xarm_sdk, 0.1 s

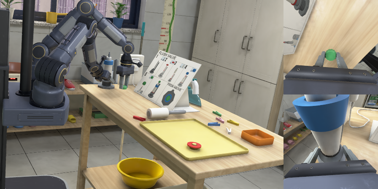R 473 337 43, 60 59 -55, 70 -72 -1, 79. L 517 130 63, 0 0 -100, -81 -59 0, 37. Base. Camera -143 -1798 566, 36 90 -26, 93 -34 12
right.set_servo_cartesian([473.2, 337.3, 43.4, -179.4, -56.8, 43.8])
right.set_gripper_position(612)
left.set_servo_cartesian([517.5, 130.1, 63.1, 179.9, 0.2, -53.9])
left.set_gripper_position(283)
base.move(0.0, 0.0, 0.0)

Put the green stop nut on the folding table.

right.set_servo_cartesian([473.3, 337.3, 43.6, -179.8, -56.8, 44.2])
right.set_gripper_position(525)
left.set_servo_cartesian([517.8, 127.8, 27.2, 179.9, 0.1, -54.4])
left.set_gripper_position(204)
base.move(0.1, 0.2, 0.0)
